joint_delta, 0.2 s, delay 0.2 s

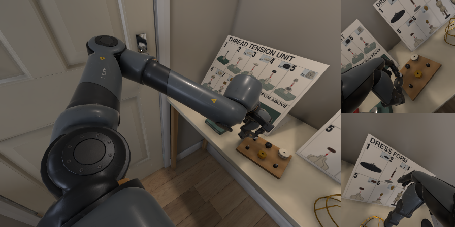R joints 95 67 -66 94 -108 95 -107, 592 -162 227, 0 0 -100, 88 -48 0, 96, tips 17 -13 122, 29 106 123, 6 107 125, -18 107 121. L joints 79 81 -82 135 56 -57 70, 529 127 73, -1 -1 -100, -97 25 1, 13, tips 17 -26 108, 26 -68 109, 6 -44 68, -13 -41 60. Torso joints 470. Camera 106 62 471, 49 55 -67, 75 -66 0

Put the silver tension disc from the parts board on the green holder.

L507596531495585500445487t501497499i500503499m500500500r500500500
